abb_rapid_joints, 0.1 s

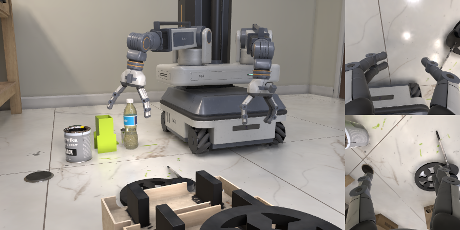R joints 47 86 30 -8 -81 -103, 343 -541 247, -4 -17 -99, 54 82 -16, 126, tips 0 -75 146, 12 74 147, -12 74 147. L joints -30 83 128 2 -79 115, 536 -118 214, 5 -7 -100, -8 -99 7, 72, tips 0 50 145, 12 -39 141, -12 -39 141. Torso joints 12. Camera 1467 -764 454, -93 32 -20, 33 94 0
T_ROB_R: MoveAbsJ [47.5,85.8,29.9,-8.4,-80.5,-103.3], vmax, fine, tool0;
T_ROB_R: g_MoveTo 126.1;
T_ROB_R: Set_thumb [0.0,-74.9,145.6];
T_ROB_R: Set_index [11.5,73.6,146.7];
T_ROB_R: Set_middle [-11.5,73.6,146.7];
T_ROB_L: MoveAbsJ [-29.7,83.4,128.2,2.0,-78.6,114.8], vmax, fine, tool0;
T_ROB_L: g_MoveTo 71.9;
T_ROB_L: Set_thumb [0.0,50.1,145.3];
T_ROB_L: Set_index [11.5,-38.9,140.7];
T_ROB_L: Set_middle [-11.5,-38.9,140.7];
Set_torso [11.7];

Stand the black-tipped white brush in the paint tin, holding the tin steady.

T_ROB_R: MoveAbsJ [48.7,85.0,33.2,-11.4,-78.8,-94.9], vmax, fine, tool0;
T_ROB_L: MoveAbsJ [-31.6,82.7,131.2,2.6,-76.2,115.5], vmax, fine, tool0;
T_ROB_L: g_MoveTo 53.9;
T_ROB_L: Set_thumb [0.0,41.1,140.3];
T_ROB_L: Set_index [11.5,-27.9,130.7];
T_ROB_L: Set_middle [-11.5,-27.9,130.7];
